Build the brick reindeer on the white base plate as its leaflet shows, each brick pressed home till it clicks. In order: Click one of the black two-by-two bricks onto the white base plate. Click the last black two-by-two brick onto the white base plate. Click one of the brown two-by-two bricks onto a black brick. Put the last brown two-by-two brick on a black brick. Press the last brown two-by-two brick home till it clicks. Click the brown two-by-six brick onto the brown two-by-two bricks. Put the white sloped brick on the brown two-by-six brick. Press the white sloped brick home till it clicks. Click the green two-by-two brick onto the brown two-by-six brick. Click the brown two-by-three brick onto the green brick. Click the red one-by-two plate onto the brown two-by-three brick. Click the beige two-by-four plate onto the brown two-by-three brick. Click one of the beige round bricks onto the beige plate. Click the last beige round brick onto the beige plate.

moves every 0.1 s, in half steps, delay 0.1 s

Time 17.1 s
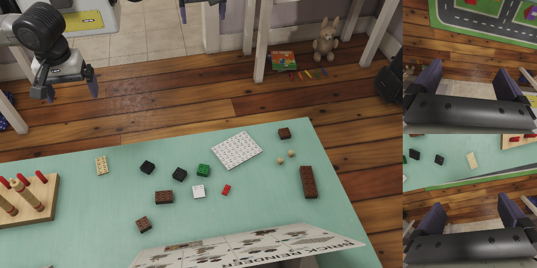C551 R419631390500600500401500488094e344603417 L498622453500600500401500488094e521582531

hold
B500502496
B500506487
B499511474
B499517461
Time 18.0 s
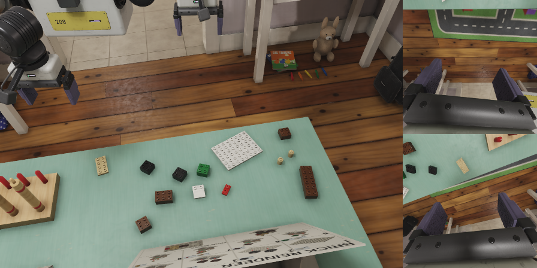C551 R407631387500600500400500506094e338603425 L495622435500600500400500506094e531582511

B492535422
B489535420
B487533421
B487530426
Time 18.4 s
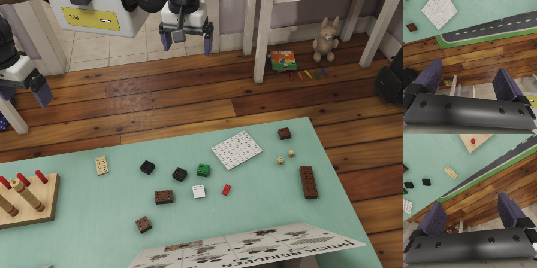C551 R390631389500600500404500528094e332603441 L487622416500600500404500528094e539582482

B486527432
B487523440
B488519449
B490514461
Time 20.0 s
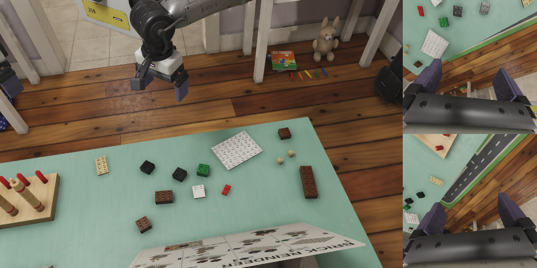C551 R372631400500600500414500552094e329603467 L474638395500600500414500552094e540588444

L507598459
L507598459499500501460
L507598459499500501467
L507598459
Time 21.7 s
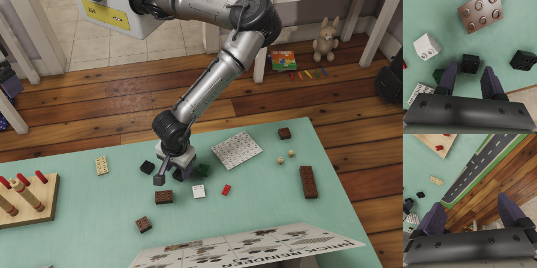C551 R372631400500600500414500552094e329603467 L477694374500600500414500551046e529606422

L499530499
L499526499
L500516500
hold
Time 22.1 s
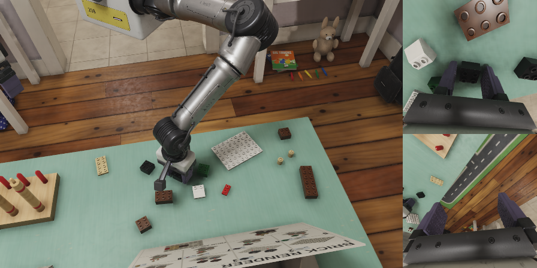C551 R372631400500600500414500552094e329603467 L477700374500600500414500551046e527607420

hold
L500500500501500501460
L500502500501500501460
L500500500500498500460
L500500500
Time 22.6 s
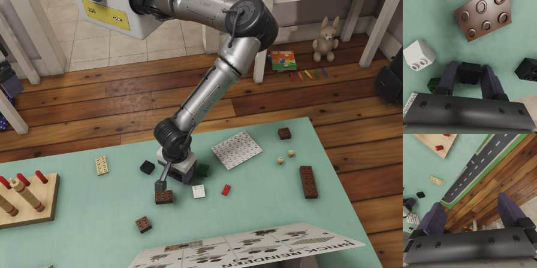C551 R372631400500600500414500552094e329603467 L477700374500600500414499551046e527608419

L500500500500500500463
hold
hold
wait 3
L504480502500502500500
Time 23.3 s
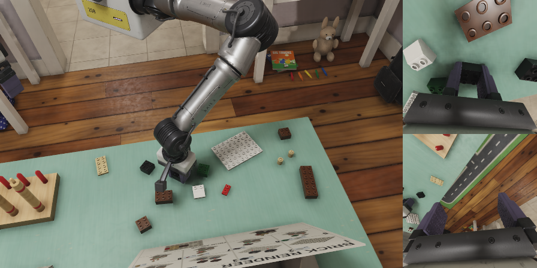C551 R372631400500600500414500552094e329603467 L477700374500600500414500551030e527608419

L508460503500504500500
L522454510500508500500
L536460516500512500500e558540550
L538468522500516500500e563566556
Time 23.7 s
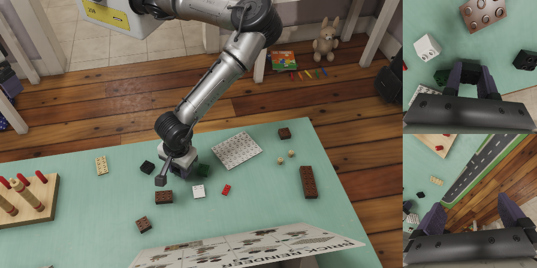C551 R372631400500600500414500552094e329603467 L479694375500600500415500553030e532608424

L530484522500516500500e529504533
L529496517500514500500e494432511
L535496512499510499500e491424511
L536498513500510500500e499454517
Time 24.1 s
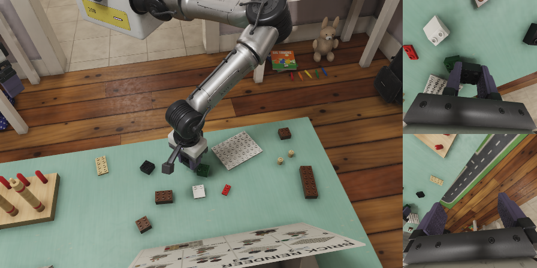C551 R372631400500600500414500552094e329603467 L486690379499600500422499562030e539608431

L532500517501512499500e505470517
L538504522501514499500e509478522
L558508529500522500500e514468533
L577514536500530500500
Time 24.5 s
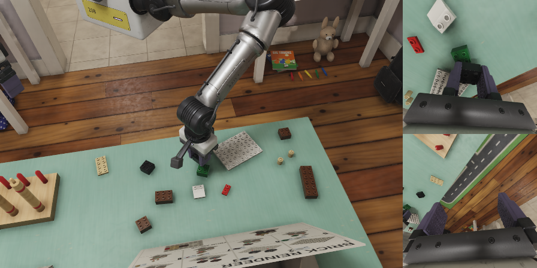C551 R372631400500600500414500552094e329603467 L494690383500600500427500568030e539601435

L583518542500532500500
L573522537500528500500
L551524527500518500500
L532524515501512499500
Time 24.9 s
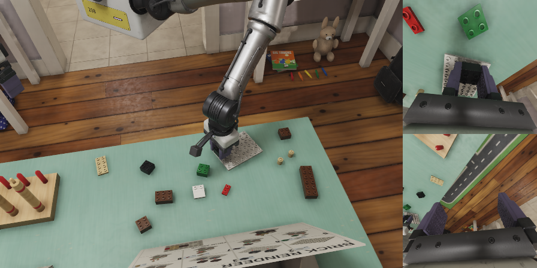C551 R372631400500600500414500552094e329603467 L509693390499600500443499582030e541593443

L514516506
hold
L500502500
hold
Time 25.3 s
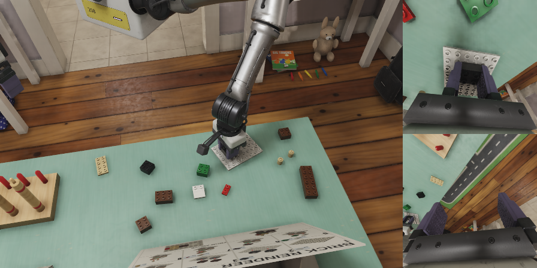C551 R372631400500600500414500552094e329603467 L514697392500600501448499585030e542593443

hold
L499500499497500500500
L499502499
hold
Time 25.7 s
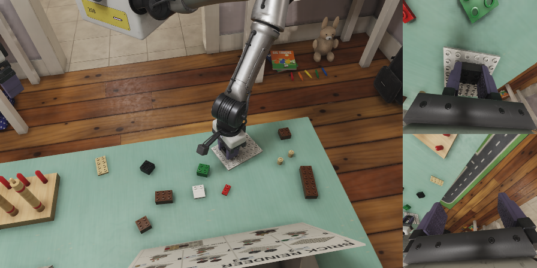C551 R372631400500600500414500552094e329603467 L513697392500600500448500585030e542594443

L500502500
L500504500
L500506500
L500510500
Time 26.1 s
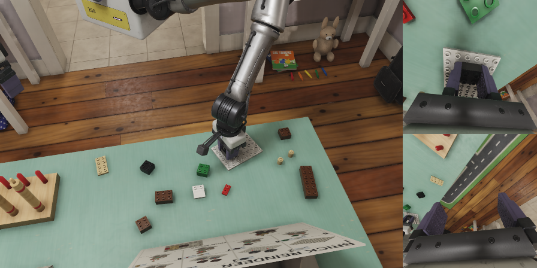C551 R372631400500600500414500552094e329603467 L513698392500600500448500585030e542594443

L500514500
L500518500
L500518500
hold
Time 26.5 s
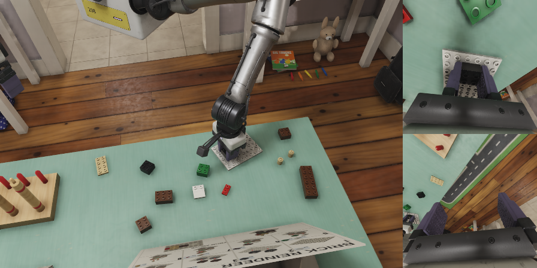C551 R372631400500600500414500552094e329603467 L513699392500600500448500585030e542595442

L500514500
L500506500
L500496500
L500494500
hold
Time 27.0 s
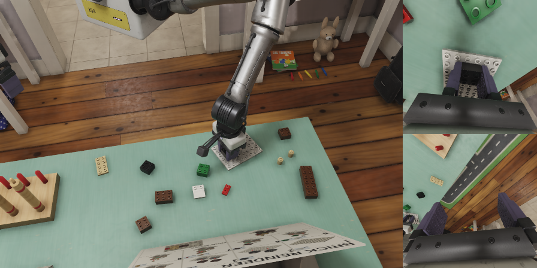C551 R372631400500600500415500552094e329603467 L513698392500600500448500585030e542595442

hold
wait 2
L500502500
L500504500500500500516
L500504500
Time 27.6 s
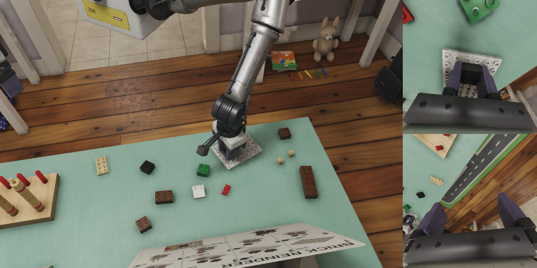C551 R372631400500600500414500552094e329603467 L513698392500600500448500585030e542594443

hold
hold
hold
hold
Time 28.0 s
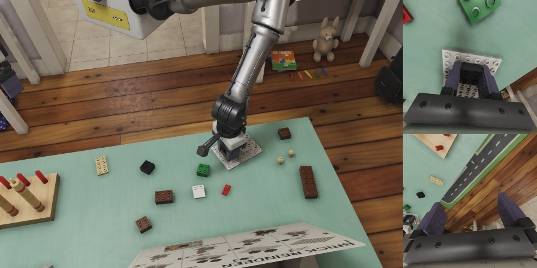C551 R372631400500600500414500552094e329603467 L513699392500600500448500585038e542595443

hold
hold
L497480500
L490458498500498500500
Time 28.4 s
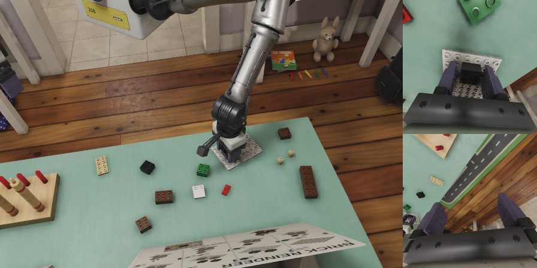C551 R372631400500600500414500552094e329603467 L513699392500600500448500585046e542595443

L468442494500492500500
L443442490500488500500
L419460487501482501500e486496481
L405480483501478501500
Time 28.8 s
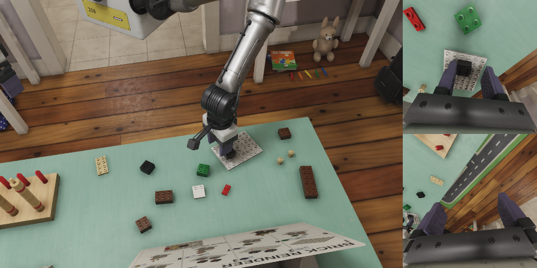C551 R372631400500600500414500552094e329603467 L505687390500600499442501582046e541590444

L399496483501478499500
L401500481500478500500
L409502485500480500500e486558451
L416502484500480500500e473538449
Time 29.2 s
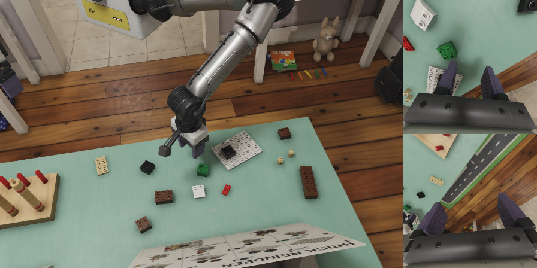C551 R372631400500600500414500552094e329603467 L484686387500600500430500571046e538597435

L416502484500480500500e444492440
L408502480500480503500e417462434
L402508480500480503500
L407518483499480501500
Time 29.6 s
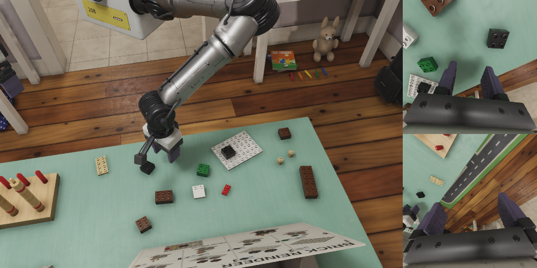C551 R372631400500600500414500552094e329603467 L466687384500600500420500560046e527598423

L426526489499484501500e409476449
L452534492e433490463
L479528495500496503500
L495514497
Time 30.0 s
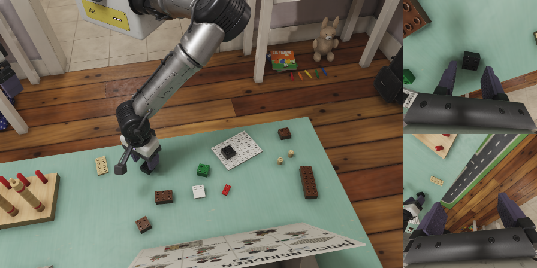C551 R372631400500600500414500552094e329603467 L453693382500600500415500553046e509593412

hold
hold
hold
hold
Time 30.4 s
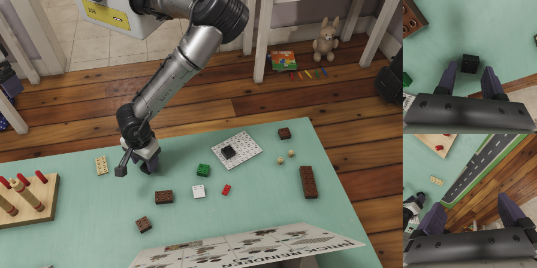C551 R372631400500600500414500552094e329603467 L452694381499600500414499552046e507594411

L500514500
L500528500
L500532500
L500526500
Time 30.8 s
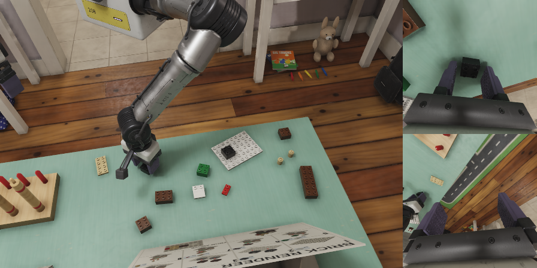C551 R372631400500600500414500552094e329603467 L452697381499600500415499552046e506596410

L500516500
L501506499
hold
L500500500500500500460
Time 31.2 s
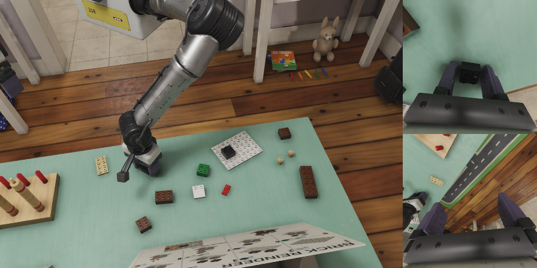C551 R372631400500600500414500552094e329603467 L452700381499600500415499552046e505597409

L500500500500500500460
L500500500501500499460
L500500500501500499460
hold
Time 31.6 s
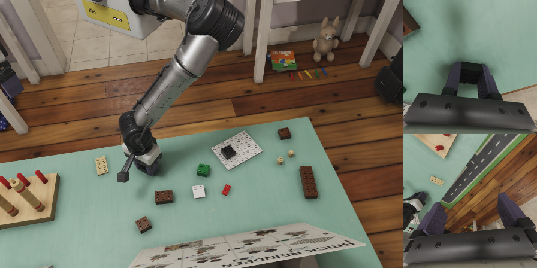C551 R372631400500600500414500552094e329603467 L453700381500600501415500552031e505597409

hold
hold
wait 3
L514484504500496500500
L528466507500488500500
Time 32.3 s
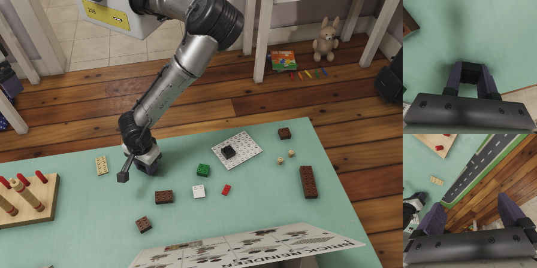C551 R372631400500600500414500552094e329603467 L453700381500600501414500552030e505597408

L554462513500478500500
L575468519499470499500
L585478523500464500500
L585484523500462500500e577504560
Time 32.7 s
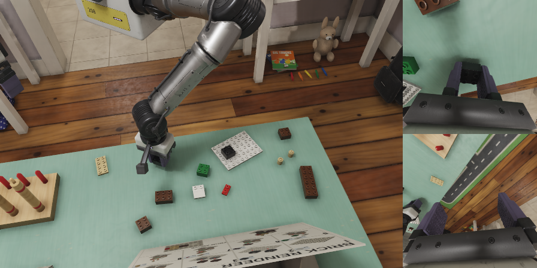C551 R372631400500600500414500552094e329603467 L465693384500600500407500536030e517595416

L585490523500464500500e567500561
L585488523501464499500e553486560
L587488522501464499500
L589488522501462499500
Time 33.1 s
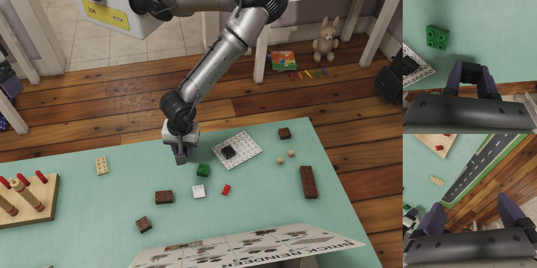C551 R372631400500600500414500552094e329603467 L483690389499600500401499510030e532595429

L589488522501462499500
L588488524499462499500
L587488522499464499500
L587488522500464500500
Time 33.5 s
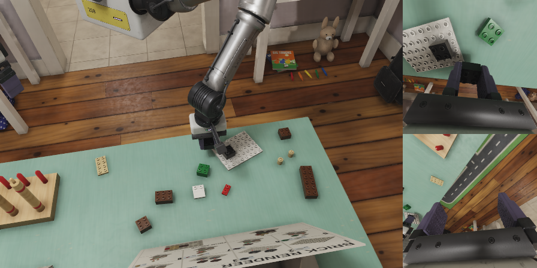C551 R372631400500600500414500552094e329603467 L501688394499600500401499483030e536586440

L587492522501464499500
L587500522501464499500
L580520520500466500500
L570538518500470500500
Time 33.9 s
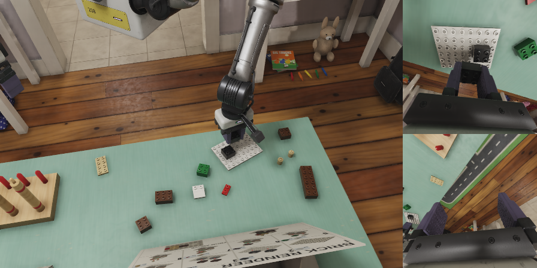C551 R372631400500600500414500552094e329603467 L519687398500600500409500458030e538580449

L545548514500482500500
L521546505500492500500
L504530502
L500514500
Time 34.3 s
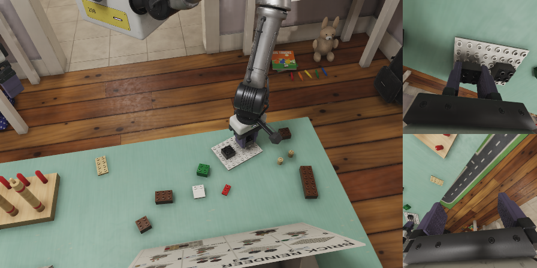C551 R372631400500600500414500552094e329603467 L527696401499600500415499448030e540584449

hold
hold
hold
L500500497499500499500
hold
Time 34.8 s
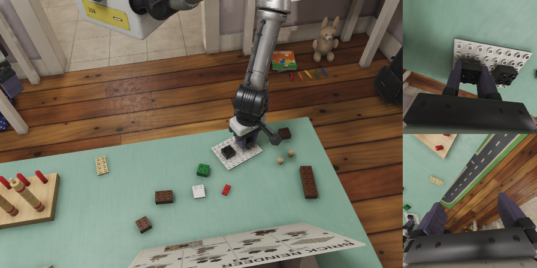C551 R372631400500600500414500552094e329603467 L527697401499600500415499448030e540585448

hold
L501502501e495496494
L501504501
L500506500
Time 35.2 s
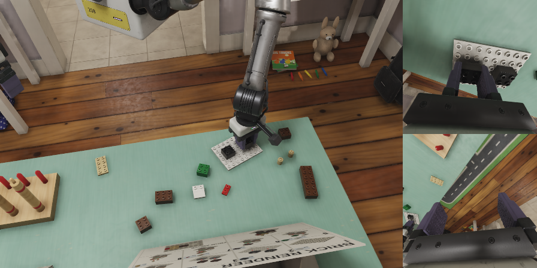C551 R372631400500600500414500552094e329603467 L527697400500600499415500448030e540585447

L499510499
L500518500
L499518501
L499516501
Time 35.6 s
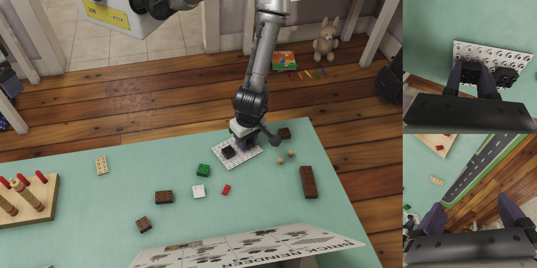C551 R372631400500600500414500552094e329603467 L527698400500600499415500448030e540586446

hold
hold
L499506501
L499498501
L499496501
